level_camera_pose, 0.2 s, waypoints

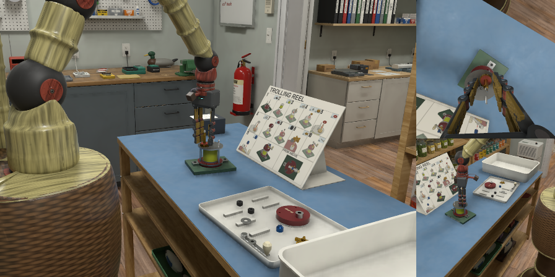R -4 437 1385, 0 100 1, -81 -1 58, 36. Camera 553, 1 30 95, 100 -2 0
R499609596500600501419499558036

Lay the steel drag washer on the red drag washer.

R499597596500600501419499559036
